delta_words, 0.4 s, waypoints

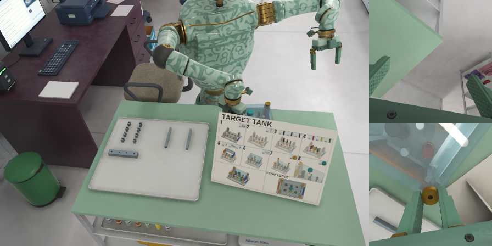R 131 940 873, 0 100 -2, 70 -1 -71, 22. L 574 824 1088, 10 92 -37, 96 0 28, 110. Base. Camera 1056, -6 73 68, 100 8 0

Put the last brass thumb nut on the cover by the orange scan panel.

R down 1 tipaway 0 open 13 L right 0 B500500500
